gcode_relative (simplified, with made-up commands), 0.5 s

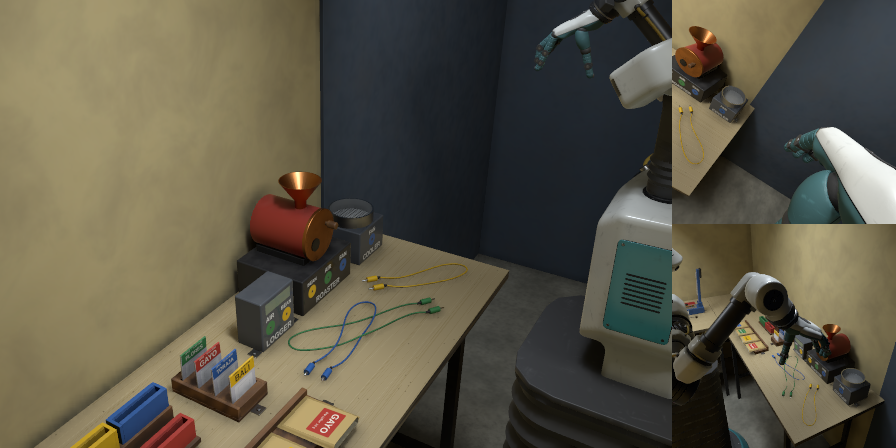R 318 -582 1335, 0 0 -100, 100 0 0, 96, tips 15 -12 123, 21 106 124, 4 106 125, -13 107 122, -28 104 102. Base. Camera -82 1042 1782, 47 -75 -47, -85 -53 0

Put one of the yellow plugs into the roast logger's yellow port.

G91 G1 X-2.4 Y-3.9 Z-1.0 A0.2 B-0.1 C0.0 S96.0
M100 (base) 3.1 17.6 2.9
